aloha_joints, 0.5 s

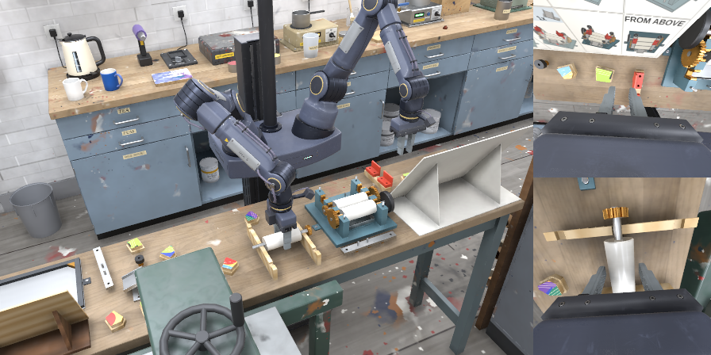R joints 18 52 27 95 -55 53 -50, 503 -188 44, 0 0 -100, 100 0 0, 59. L joints 10 16 -4 113 -25 49 2, 391 320 157, 0 0 -100, -1 -100 0, 24. Torso joints 585. Base. Camera 1437 -579 964, -77 29 -57, 38 92 -5
[0.170, 0.283, -0.074, 1.965, -0.433, 0.853, 0.034, 0.22, 0.317, 0.899, 0.477, 1.650, -0.964, 0.922, -0.865, 0.54, 0.585, 0.000, 0.000, 0.000]

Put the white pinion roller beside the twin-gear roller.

[0.170, 0.284, -0.074, 1.965, -0.433, 0.853, 0.033, 0.22, 0.313, 0.895, 0.474, 1.657, -0.969, 0.917, -0.856, 0.03, 0.585, 0.000, 0.000, 0.000]
